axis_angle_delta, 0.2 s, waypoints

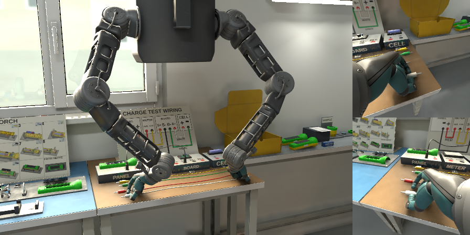R 146 -242 -1, -5 -52 -85, -100 3 3, 9, tips 18 35 103, 19 73 111, 7 44 64, -10 42 57. L 138 277 -6, 0 52 -86, 100 0 0, 1, tips 18 -35 104, 19 -58 104, 6 -44 69, -11 -41 62. Base. Camera 1320 -422 543, -93 30 -19, 31 95 -2

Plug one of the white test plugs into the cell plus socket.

right position: 0.8 -0.3 -0.8; rotation: -0.01 -0.99 0.12 2.2; gripper: 0.4; thumb: 0.1 0.3 -0.1; index: -0.1 -0.7 -0.2; middle: 0.0 0.1 -0.1; ring: 0.0 0.1 -0.1
left position: 0.4 0.0 -0.2; rotation: 0.67 -0.70 0.26 1.0; gripper: 0.0; thumb: 0.0 -0.7 -0.2; index: 0.1 0.7 -0.2; middle: 0.0 0.0 -0.3; ring: 0.1 -0.1 -0.3
base: 0.0 0.0 0.0
